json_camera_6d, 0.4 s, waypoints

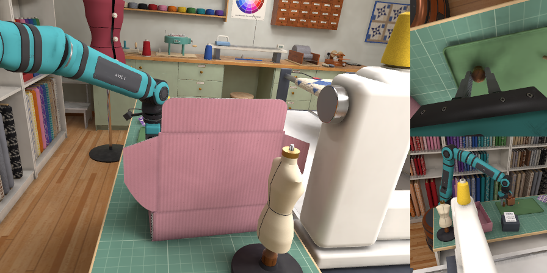R -186 60 1052, -8 93 37, -16 -38 91, 29. Camera 487, 8 -93 -37
{"arm": {"position": [-0.186, 0.060, 1.052], "rotation": [-0.984, -0.010, -0.179, -0.162, -0.376, 0.912], "gripper": 0.029}}

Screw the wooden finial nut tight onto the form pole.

{"arm": {"position": [-0.185, 0.055, 1.050], "rotation": [-0.984, -0.010, -0.179, -0.162, -0.376, 0.912], "gripper": 0.019}}
